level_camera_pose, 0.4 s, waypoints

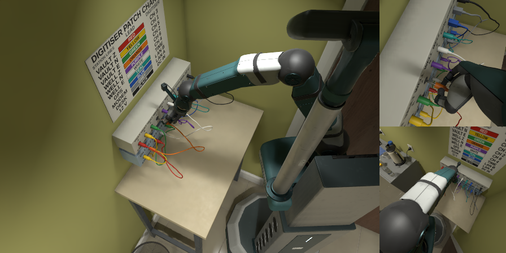R -138 923 655, -68 66 -32, 39 70 60, 1, tips 18 34 106, 18 57 108, 7 45 63. Base. Camera 2004, -3 82 57, 100 4 0
R466731414432566468539570560001t500500500i500500500m500500500 B500500500

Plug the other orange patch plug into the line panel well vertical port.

R465731414432565467538570560000t502517491i504485489
